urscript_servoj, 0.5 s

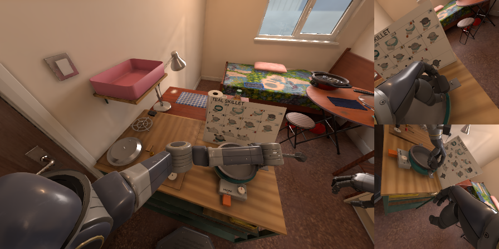R joints 84 61 -56 75 86 -97 -66, 415 -478 180, 0 0 -100, 65 76 0, 34, tips 15 22 124, 24 71 125, 6 71 125, -10 40 66, -21 39 60. L joints -23 64 -65 57 20 -74 81, 524 -224 123, 1 -20 -98, -100 -3 0, 42, tips 15 -16 124, 24 -73 125, 7 -73 125, -10 -42 56, -22 -41 51. Torso joints 610. Base. Camera 112 20 676, 69 22 -69, 30 -96 0
servoj([1.4577, 1.0598, -0.9754, 1.3072, 1.5013, -1.6952, -1.1569]) # right
rq_move(165) # right
set_thumb([0.015, 0.022, 0.124]) # right
set_index([0.024, 0.071, 0.125]) # right
set_middle([0.006, 0.071, 0.125]) # right
set_ring([-0.010, 0.040, 0.066]) # right
set_little([-0.021, 0.039, 0.060]) # right
servoj([-0.4044, 1.1108, -1.1289, 0.9867, 0.3571, -1.2990, 1.4169]) # left
rq_move(144) # left
set_thumb([0.015, -0.016, 0.124]) # left
set_index([0.024, -0.073, 0.125]) # left
set_middle([0.007, -0.073, 0.125]) # left
set_ring([-0.010, -0.042, 0.056]) # left
set_little([-0.022, -0.041, 0.051]) # left
set_torso([0.610])
set_base([0.000, 0.000, 0.0000])

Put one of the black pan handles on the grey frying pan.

servoj([-0.4028, 1.1021, -1.1317, 0.9859, 0.3492, -1.2901, 1.4226]) # left
rq_move(182) # left
set_thumb([0.017, -0.048, 0.116]) # left
set_index([0.022, -0.056, 0.121]) # left
set_middle([0.006, -0.058, 0.120]) # left
set_ring([-0.011, -0.042, 0.056]) # left
set_little([-0.021, -0.041, 0.051]) # left
set_base([0.000, 0.000, -0.0003])
